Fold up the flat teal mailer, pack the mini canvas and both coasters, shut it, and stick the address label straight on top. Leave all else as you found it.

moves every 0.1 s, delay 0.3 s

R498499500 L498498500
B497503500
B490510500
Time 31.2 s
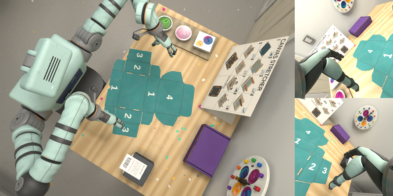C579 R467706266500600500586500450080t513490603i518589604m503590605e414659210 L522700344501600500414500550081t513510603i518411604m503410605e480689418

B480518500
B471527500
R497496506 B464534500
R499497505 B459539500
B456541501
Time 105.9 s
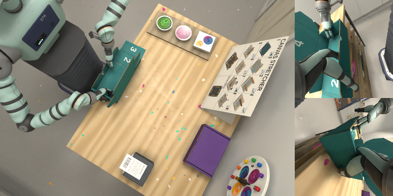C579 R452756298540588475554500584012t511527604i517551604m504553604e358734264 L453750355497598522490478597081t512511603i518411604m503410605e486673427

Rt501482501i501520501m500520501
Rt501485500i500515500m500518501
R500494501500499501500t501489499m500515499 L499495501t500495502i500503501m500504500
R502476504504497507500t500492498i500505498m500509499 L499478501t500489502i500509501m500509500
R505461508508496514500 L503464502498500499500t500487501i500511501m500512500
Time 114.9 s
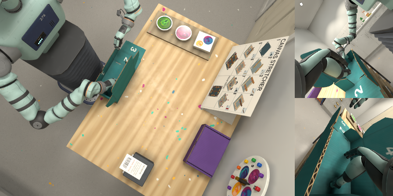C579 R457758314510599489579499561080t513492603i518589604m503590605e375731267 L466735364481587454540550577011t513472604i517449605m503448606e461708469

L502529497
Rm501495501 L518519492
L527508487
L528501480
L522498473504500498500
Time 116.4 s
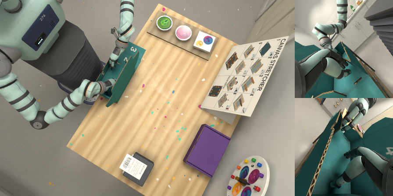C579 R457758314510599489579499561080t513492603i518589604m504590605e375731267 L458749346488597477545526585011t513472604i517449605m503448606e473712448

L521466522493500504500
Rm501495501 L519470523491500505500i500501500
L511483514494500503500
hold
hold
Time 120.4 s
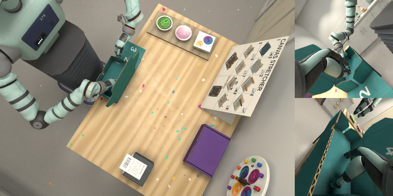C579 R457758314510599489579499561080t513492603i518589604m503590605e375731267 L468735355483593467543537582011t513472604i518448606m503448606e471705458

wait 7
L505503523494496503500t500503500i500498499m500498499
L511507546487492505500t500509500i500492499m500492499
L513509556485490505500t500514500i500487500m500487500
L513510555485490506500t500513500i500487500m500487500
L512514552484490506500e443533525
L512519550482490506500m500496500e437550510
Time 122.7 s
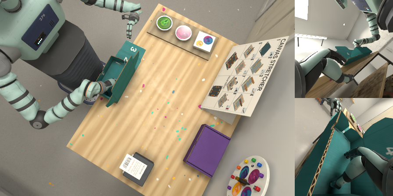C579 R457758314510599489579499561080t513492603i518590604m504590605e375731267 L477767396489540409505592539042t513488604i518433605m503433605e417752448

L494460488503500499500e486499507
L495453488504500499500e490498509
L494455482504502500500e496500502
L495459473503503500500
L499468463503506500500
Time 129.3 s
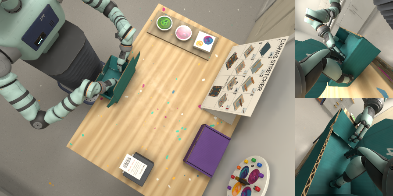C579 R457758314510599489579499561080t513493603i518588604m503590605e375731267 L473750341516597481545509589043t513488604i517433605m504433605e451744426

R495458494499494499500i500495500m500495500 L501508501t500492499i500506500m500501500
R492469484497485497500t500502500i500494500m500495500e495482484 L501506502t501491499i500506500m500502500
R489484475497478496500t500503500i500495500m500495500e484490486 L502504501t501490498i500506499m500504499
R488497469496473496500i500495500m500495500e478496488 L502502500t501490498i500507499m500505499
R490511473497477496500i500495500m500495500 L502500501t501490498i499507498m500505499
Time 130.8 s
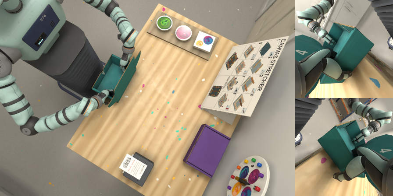C579 R453755297522597489546500589041t513511605i517562605m504566605e367727260 L476755343518598490546501589023t513477604i518441605m503441605e453742427

Rt500506500i501500500m500495500 Lt502479493i500515496
Rt500506500i500501500m500495500 Lt502478492i500516495m500510497
R499499500t500506500m500495500 Lt502477492i499517495
Rt500506500m500495500 Lt502477492i499516495m500510497
Rt500506500m500495500
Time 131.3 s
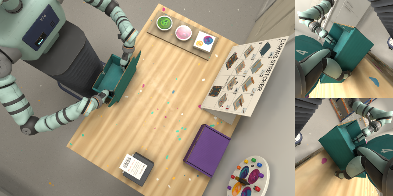C579 R452756298522597488546500589028t513517605i517556606m504558605e367727260 L476755344518598490546501589022t513476604i518442605m504442605e453742427

Rt500506500m500495500 Lt502481492i499514495m500509497
Rt500506500m500495500 Li499513495m500508497
Rt500501500m500495500 Lm500508497
Rt500500499m500495500 Lt502484493i500513495
Rt501509498i500496499m500498499 Lm501508497
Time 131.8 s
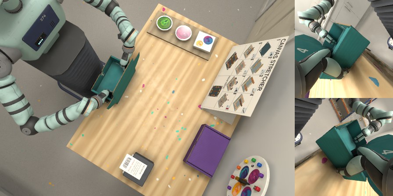C579 R452756298522597488546500589015t513526605i517557605m504550605e367727260 L476755344518598490546501589004t513466602i517449604m504449604e453742427

Rt502520493i500489497m500496497 L499498501
Rt503528488i500484494m500493495
Rt503527488i500486495m500491495 L499498501t503482492m500508497
Rm500488494
Ri499492497
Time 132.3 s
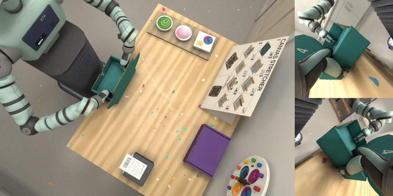C579 R452756298522597488546500589010t513528605i517555605m504547606e367727260 L476755344518598490546501589004t512467602i517450604m504450604e453742427

R500498500500500499500t503523489m501489494 L500498499500500499500
R502498495498501496500t503522490i499494498m502490495 L503499494498501495500t502484494i500510497m500507497
R504499491495502492500t503520491 L506500489495502491500t502485494i500509497m500506497
R505499489495502490500t502519492i500494498 L508501487494502489500t502486495e488509488
R505499489495502490500t502518492i500495498 L508501487494501489500i500508497
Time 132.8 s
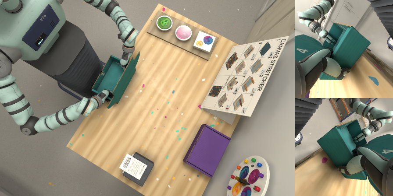C579 R452756297522597488546500589004t512532604i517548603m502548605e366727260 L477755344519598490546500589004t513467602i517451604m504451604e453742427

R505500489495503491500t502518493m501490495e492510507 L508501487494501489500t501487495
R505500490494503490500t502517493e492511508 L507501488494502488500
R502501495493501489500e488512509 L503502494493501488500i499507497
R499502499493500488500 L499502499493500488500
R498503501493500488500 L498504501493500488500
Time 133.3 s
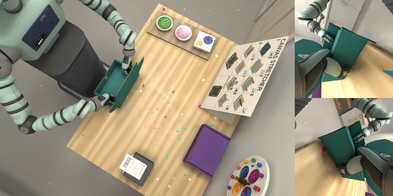C579 R456756291537591479549500587004t513532604i517549603m503548606e362731262 L482756337536591480549500587004t513468603i518451604m503451604e448746422

R498505501494500489500 L498507502493501488500i499506498m500504498
R499508501494500491500 L499510502494501489500t501485494i499506498m500502499
R499510500495500492500t501519492m501493496 L500512503494501490500
R499512499496499492500 L500513503494502491500
R499513499496498492500i500496499 L500514503495502492500
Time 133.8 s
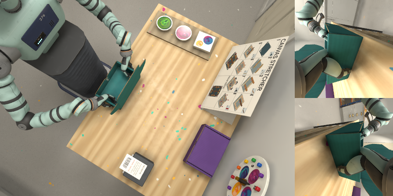C579 R457756289552580470551500586004t514531604i517549603m503548606e355736266 L483755334551581471549500587005t514470604i518453603m503452603e441749423

R501500500500500501500m500493497 L501500500500500500500
hold
Rt501518493 Lt501483493i500508497m501504499
hold
R499499501499499496500
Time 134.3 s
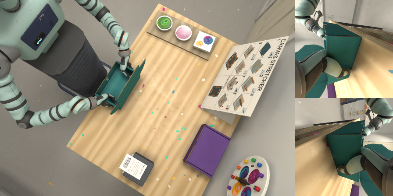C579 R456756290550580466553502585004t514531604i518549604m504549606e357737267 L482755335554580474547497588005t514470604i517452604m503451604e440750422

R500500501500499498500 L500500501498501499500
R500500500503498502500 L500500501500502504500
R500500499505497506500 L501500501502503507500
R501499499506497507500 L501500501503504509500
R500499500506498507500 L501500501503503508500
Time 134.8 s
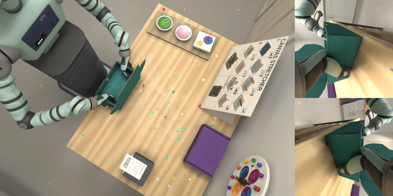C579 R457755289552579467553501585004t514531604i518548604m503548606e356737267 L483755334555579472547499588005t515470604i517453604m504452604e440750423

R500499500504499504500 L501499500502502505500
hold
L499500501500500500500
hold
hold
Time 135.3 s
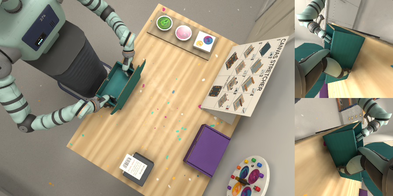C579 R457756289544587476549499587004t514532604i518549604m503548606e360732263 L483756334542587474551501586004t514469604i517453604m504452604e446747422

B502500500
B512502500
B526504500
B539506499
L506502498 B547507499
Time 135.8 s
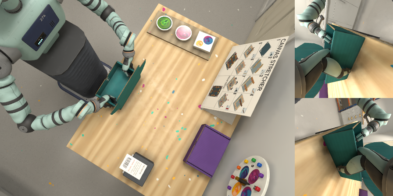C579 R457756289544587476549499587004t514532604i518549604m503549606e360732263 L483756334542587474551501586004t514469604i517452604m504452604e447747422

B548508500
B543507500
B531505500
B516502500
hold
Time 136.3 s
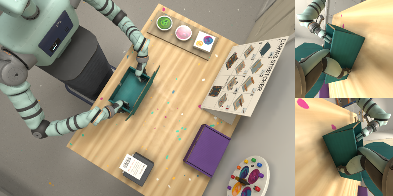C579 R477756281544587476549499587004t514532604i518549604m503548605e379732255 L504756326542587474551501586004t514469603i517452604m504452604e466747414

Lt502484494m500504498
Ri499494498
hold
hold
hold
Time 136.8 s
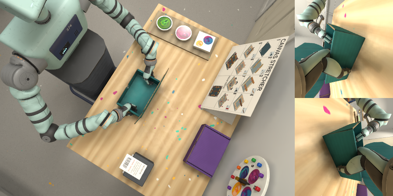C579 R485756278544587476549499587004t514532604i518549604m503549606e387732252 L511756323542587474551501586004t514469604i517452604m504452604e474747411

hold
R499498501 L499498501
Lt501488496i500502499m500503499
Lt500507502i501481502m499494501
Lt499535501i501456496m499465500
L499499500t499552492i501444487m499448492
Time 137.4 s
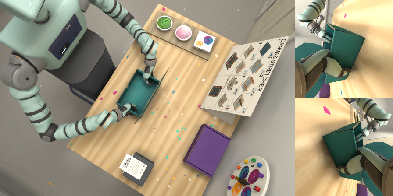C579 R485756278544587476549499587004t514532604i517549604m503549606e387732252 L511756323542587474551501586004t514469604i517452604m504452604e474747411

Lt499552484m500451488
Lt497532485
Lt500516490i500491494
Lt501507495m500493495
hold
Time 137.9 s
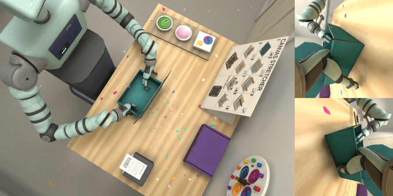C579 R485756278544587476549499587004t514532604i517549604m503549606e387732252 L511756323542587474551501586081t514507604i518405599m503412602e474747411

Rt500515494i500494497 L499498501t500500499i500500501m500501501
R501499500t500507498i500497499m500497499 L496485503502499504500t500495504i500504504m500504504
R503499499500499501500t500499500i500501500m500501500 L492466506506498510500i500505504
R503498499501499503500t500499500 L492453510509499515500t500495503m500501500
R502497499502500504500t500499500i500502500m500502500 L494450514511499518500t500502498m500501500
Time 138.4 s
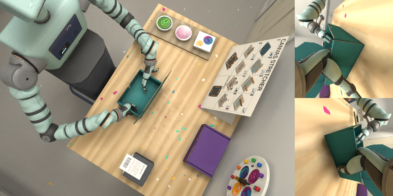C579 R485756278544587476550499587004t514532604i517549604m503549606e387732252 L511756323542587474551501586081t513531590i518390590m503390591e474747411

R498486501503500506500t500498500i500502500m500502500 L499461528510499516500t500499500i500502501e536464513
R493471504504500509500t500497500i500504501m500504500 L506477545507500511500t500493504i499508504m500505502e519477531
R491463506505500511500t499489500i500511501m500510500 L511489555504500506500t500482509i499515506m500509503e506486543
R491461506506501511500t499484500i500516501m500514500 L514496558t500504497i500498499m500499500e497490547
R485463497508507511500t499482499i501518500m500516499 L515500559502500501500t500507496e491491546
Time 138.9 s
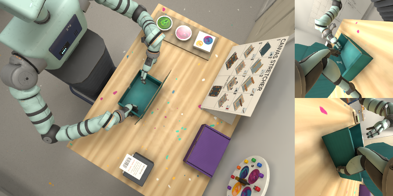C579 R486754278538590479549500587009t514530605i517552604m503551606e391729250 L508735331519598490549499587081t513527593i518395594m503395595e494731413

R477468485510516511500t499487500i501512500 L515501558503500501500t500509496m500495499e488491544
R471472476511524511500i501504500 L514500558503499502500e487489542
R468476471511527510500t500497500i500499500 L513500558e485488539
R477473473509518500500 L514501558503500501500e484488536
R490469479507504487500 L515501559e485486532
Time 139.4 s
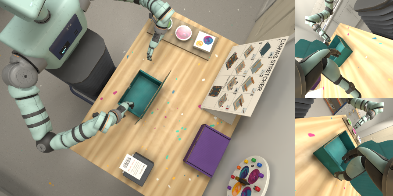C579 R478735277517598489559499581046t513511604i518572605m503569605e392714240 L515734362514599495549498587081t513526594i518396595m503395595e491725438

R503470487504492479500 L515501558503500501500e485486529
R513473492500485474500 L515502558e486486526
R512482496499488480500 L513510550503499500500e486493518
R505493499499495491500 L509520537e487504508
L504528522e489514499
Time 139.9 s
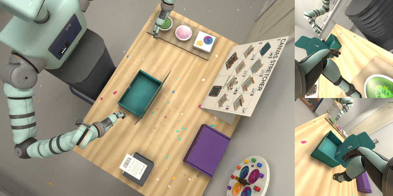C579 R469720265525597502573480566050t513508604i518571605m503571605e377708236 L523734394511599498548496588081t513526594i518396594m503395596e482719457

L501533509501500500500e490521492
L499524502e494516492
Le498506496
L498501500
hold
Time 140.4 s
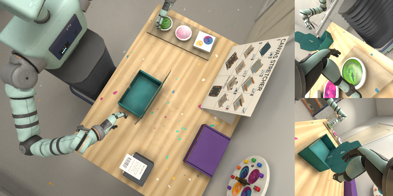C579 R473715264541591504561469573050t513508604i518571605m503571605e378714238 L528747411511599500548495588081t513526594i518396594m503395596e475723460

hold
R499498500
hold
R499498500500499500500
hold
hold
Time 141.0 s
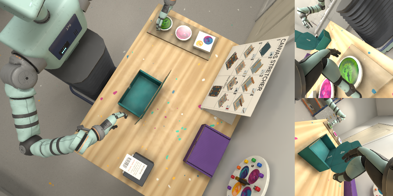C579 R473715264541591504561469573050t513508604i518571605m503571605e378713238 L528749411511599501548494588081t513526594i518396594m503395596e474724460

L501498500t500499500i500501501m500501501
L503498500t500496503i500503502m500503502
L502499500t500496502m500502500
L500501500t500499500m500502501
L499504500t500499501
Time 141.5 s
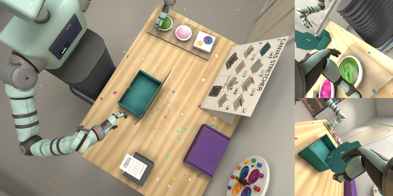C579 R473715264541591504560469574050t513508604i518571605m503571605e378713238 L528749411511599501548494588081t513526594i518396594m503395596e475724460

L499506500t500496502i500504502m500502501
L499506500t500489505i500508503m500505501
L499505500t500499500i500501501m500502501
Lt500499500i500499500
Lt500505498i500496499m500498501
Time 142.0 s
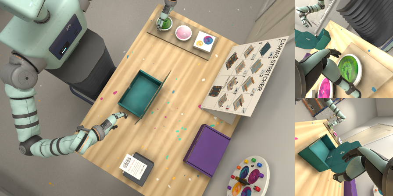C579 R473715264541591504560469574050t513508604i518571605m503571605e378713238 L529752411511599501548494588081t513522597i518399597m503398597e475725459

Lt500499500i500501500m500499500
Lt500503499i500499500
Lt502502500
Lt503496503i500499500
Lt503490505
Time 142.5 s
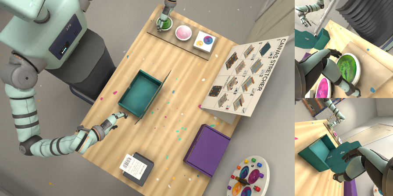C579 R473715264541591504560469574050t513508604i518571605m503571605e378713238 L529753411511599501548494588081t513519598i518401598m503399599e474726458

Lt499492504m500500501
Lt495488504
Lt495482505
Lt496482504
Lt498486502
